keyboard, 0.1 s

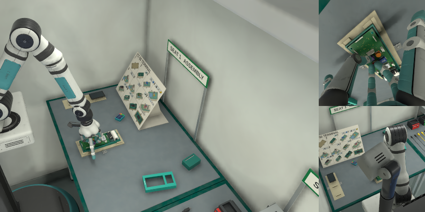R -260 1135 1049, 14 98 10, 87 -17 46, 11, tips 0 -12 145, 112 -37 130, 8 12 146, -9 12 147, -112 -37 130. Base. Camera 1182, 5 64 77, 100 -7 0

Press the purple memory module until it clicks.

> z5 thumb 0 -1 0
